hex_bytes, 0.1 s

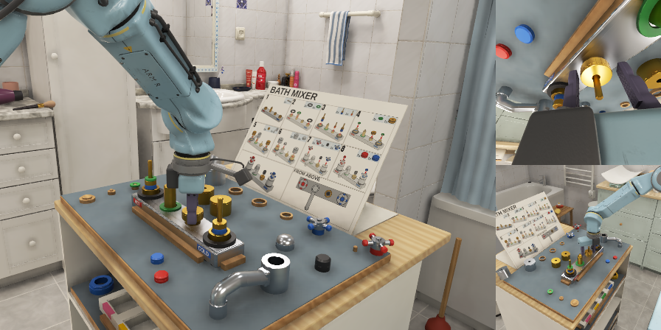R -89 306 642, 0 100 0, -7 0 100, 52. Base. Camera 1179, 1 30 95, 100 -4 0

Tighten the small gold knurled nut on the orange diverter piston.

7EC8127FF7E47FD6CFD6A800800800
